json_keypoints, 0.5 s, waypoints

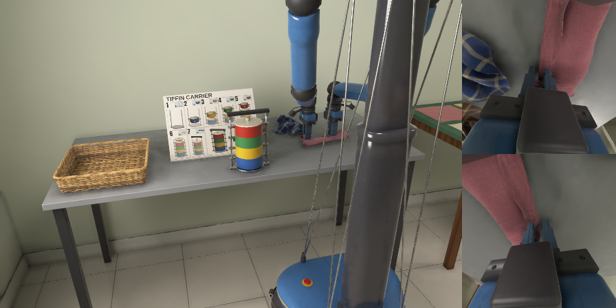R 489 -131 19, 0 0 -100, 100 -1 0, 18. L 483 8 20, 0 0 -100, -100 0 0, 18. Base. Camera -1108 702 715, 89 -17 -42, -21 -98 -4
{"right": {"points": [489.8, -130.8, 138.7, 470.3, -131.0, 18.8, 508.3, -131.3, 18.7]}, "left": {"points": [482.5, 8.7, 139.6, 463.4, 8.4, 19.6, 501.6, 8.3, 19.6]}, "base": [0.0, 0.0, 0.000]}

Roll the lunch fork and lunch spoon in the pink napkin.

{"right": {"points": [470.0, -130.9, 182.7, 440.3, -130.6, 62.9, 497.7, -131.1, 62.4]}, "left": {"points": [462.3, 8.9, 182.9, 432.6, 9.0, 62.9, 491.6, 8.9, 62.8]}}
